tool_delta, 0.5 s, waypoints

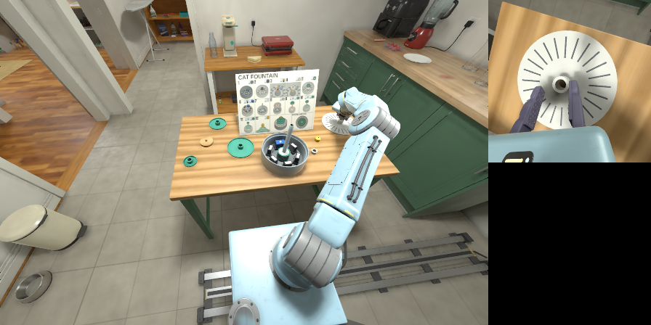R 570 575 750, 46 81 36, 61 0 -79, 41. Base. Camera 1491, 0 80 60, 100 0 0

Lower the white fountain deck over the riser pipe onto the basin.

R483497530499499500500
